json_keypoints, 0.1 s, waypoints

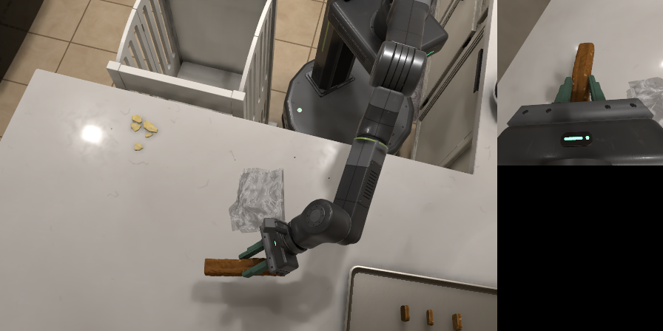R 490 -776 90, -10 -77 -63, -93 31 -22, 32. Camera 662 -863 1212, -32 17 -93, 50 87 -1
{"arm": {"points": [502.8, -683.8, 165.2, 514.3, -784.4, 95.8, 466.2, -768.5, 84.3]}}

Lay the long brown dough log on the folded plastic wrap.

{"arm": {"points": [495.0, -680.0, 168.2, 508.6, -780.6, 99.3, 461.0, -766.8, 88.5]}}
